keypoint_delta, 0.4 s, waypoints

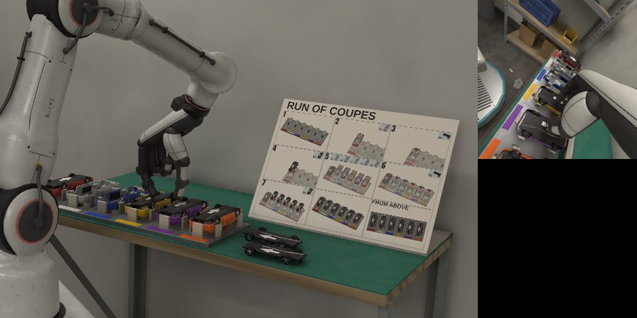R -143 437 1643, 10 99 -6, -84 12 53, 29, tips 21 30 176, 21 100 177, 9 61 105, -14 57 94, -30 55 84. Base. Camera 497, 1 21 98, 100 -5 0

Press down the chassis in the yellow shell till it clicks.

R501494500508498493500501498t500500500i500507503m500500500r500500500l500500499 B500500500
